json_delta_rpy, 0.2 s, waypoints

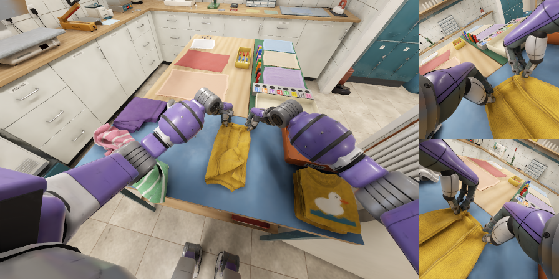R 581 -70 19, 0 17 -98, 96 26 5, 1, tips 16 35 125, 25 51 126, 3 52 127, -13 47 121. L 587 30 19, 0 -17 -99, -97 25 -4, 2, tips 15 -36 126, 21 -53 126, 4 -54 126, -13 -47 121. Base. Camera 120 16 501, 58 13 -80, 21 -98 0

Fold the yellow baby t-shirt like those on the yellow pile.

{"right": {"position": {"x": 0.3, "y": -0.2, "z": -1.8}, "rotation": {"roll": 0.0, "pitch": 0.1, "yaw": 0.0}, "grip": 0.00, "thumb": {"thumb_x": 1.1, "thumb_y": 26.8, "thumb_z": -10.7}, "index": {"index_x": -5.2, "index_y": -14.6, "index_z": -6.7}, "middle": {"middle_x": 1.5, "middle_y": -9.7, "middle_z": -5.2}, "ring": {"ring_x": 0.0, "ring_y": -0.2, "ring_z": -0.1}}, "left": {"position": {"x": 0.3, "y": 0.2, "z": -2.3}, "rotation": {"roll": 0.0, "pitch": 0.1, "yaw": 0.0}, "grip": 0.00, "thumb": {"thumb_x": 3.1, "thumb_y": -27.2, "thumb_z": -10.7}, "index": {"index_x": -1.5, "index_y": 15.7, "index_z": -6.7}, "middle": {"middle_x": 0.4, "middle_y": 8.3, "middle_z": -4.0}, "ring": {"ring_x": 0.1, "ring_y": 0.3, "ring_z": -0.2}}, "base": {"forward": 0.1, "left": 0.0, "turn_left": 0.0}}
